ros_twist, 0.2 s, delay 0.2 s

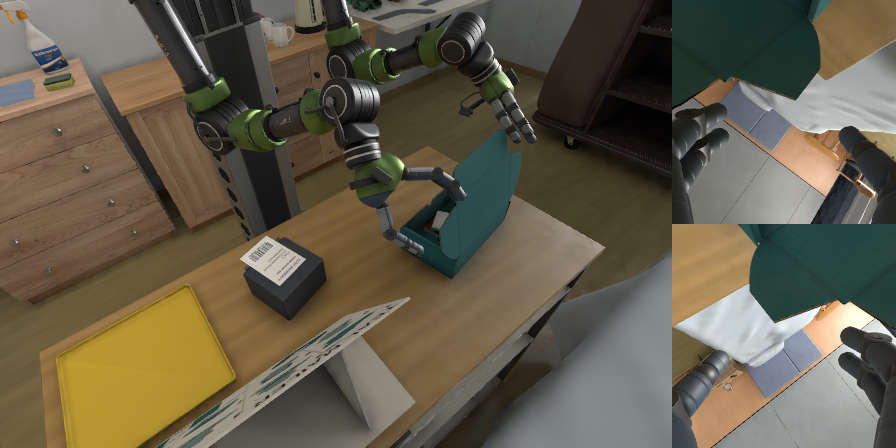R 686 -121 1016, 82 27 -50, 5 84 53, 92, tips 0 -56 146, 12 54 147, -12 54 147. L 691 202 1016, 81 -28 -51, -4 85 -53, 92, tips 0 55 145, 12 -54 146, -12 -54 147. Base. Camera 867 -492 1430, -52 46 -72, 71 70 -8

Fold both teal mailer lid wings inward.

right_twist: {linear: {x: 0.004, y: 0.052, z: -0.032}, angular: {x: -0.36, y: -0.68, z: 0.36}}
right_gripper: {position: 0.092}
right_thumb: {thumb_x: 0.000, thumb_y: 0.000, thumb_z: 0.000}
right_index: {index_x: 0.000, index_y: 0.000, index_z: 0.000}
right_middle: {middle_x: 0.000, middle_y: 0.000, middle_z: 0.000}
left_twist: {linear: {x: 0.002, y: -0.053, z: -0.031}, angular: {x: 0.34, y: -0.70, z: -0.37}}
left_gripper: {position: 0.092}
left_thumb: {thumb_x: 0.000, thumb_y: 0.000, thumb_z: 0.000}
left_index: {index_x: 0.000, index_y: 0.000, index_z: 0.000}
left_middle: {middle_x: 0.000, middle_y: 0.000, middle_z: 0.000}
cmd_vel: {linear: {x: 0.000, y: 0.000}, angular: {z: 0.00}}
